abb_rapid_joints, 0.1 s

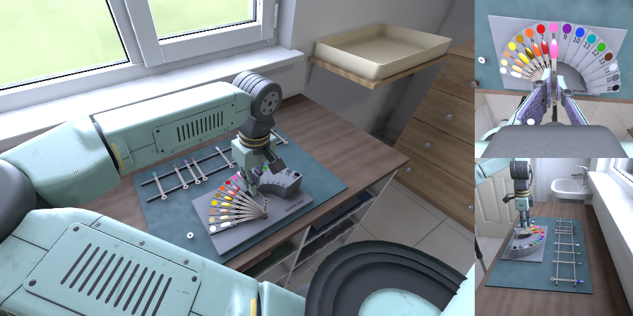R joints -47 107 82 132 72 85 94, 548 -128 107, 0 0 -100, 1 -100 0, 7. Torso joints 609. Base. Camera 273 91 546, 60 -38 -70, -57 -82 -3
MoveAbsJ [-46.9,106.7,81.9,132.2,72.4,84.9,93.7], vmax, fine, tool0;
g_MoveTo 7.2;
Set_torso [608.9];
Set_base [0.0,0.0,0.0];

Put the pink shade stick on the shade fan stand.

MoveAbsJ [-46.8,106.2,83.0,132.6,73.5,84.3,93.3], vmax, fine, tool0;
g_MoveTo 0.4;
Set_base [0.0,-0.1,0.0];
